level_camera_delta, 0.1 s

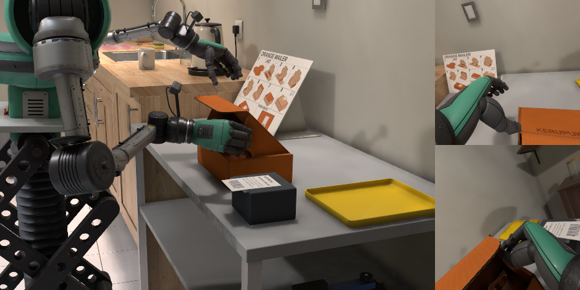R 71 332 1332, 76 29 59, 64 -17 -74, 0, tips 17 34 125, 22 49 125, 5 50 123, -12 54 121, -28 48 110. L 27 232 1611, 41 87 -27, -72 12 -68, 80, tips 15 1 124, 21 -94 126, 4 -94 125, -12 -95 122, -27 -93 108. Base. Camera 1249, 0 26 96, 100 0 0

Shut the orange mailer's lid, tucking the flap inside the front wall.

R500503501499499501499t498516495i498490496m500500500r500500500 L505489482501507517498t500497500i500502500m500503500r500502500l499500500 B500500500
